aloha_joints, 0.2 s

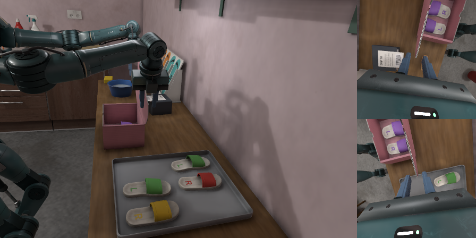R joints 89 24 -72 45 -85 94 -69, 628 -191 218, 1 33 -94, 100 0 1, 30. L joints 83 22 -56 45 -99 100 -69, 626 196 218, 1 -33 -94, -100 0 -1, 30. Torso joints 386. Base. Camera 504 -953 517, 27 87 -41, 96 -26 8
[1.450, 0.385, -0.972, 0.784, -1.734, 1.751, -1.205, 0.28, 1.549, 0.422, -1.263, 0.778, -1.482, 1.636, -1.201, 0.27, 0.386, 0.000, 0.000, 0.000]

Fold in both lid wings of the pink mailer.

[1.419, 0.391, -0.975, 0.812, -1.738, 1.721, -1.186, 0.00, 1.529, 0.413, -1.271, 0.778, -1.489, 1.616, -1.198, 0.00, 0.386, 0.000, 0.000, 0.000]
